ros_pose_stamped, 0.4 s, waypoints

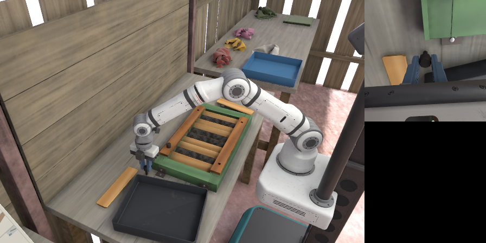R 595 381 845, 0 -1 -100, -100 -9 0, 21. Base. Camera 13 1078 1733, 41 -70 -58, -86 -52 2
pose: {position: {x: 0.5948, y: 0.3807, z: 0.8451}, orientation: {x: 0.739, y: -0.673, z: 0.001, w: 0.003}}
gripper: {position: 0.0205}
base: {forward: 0.0000, left: 0.0000, turn_left: 0.000}

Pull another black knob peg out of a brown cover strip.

pose: {position: {x: 0.5949, y: 0.3807, z: 0.8429}, orientation: {x: 0.739, y: -0.673, z: 0.001, w: 0.003}}
gripper: {position: 0.0355}
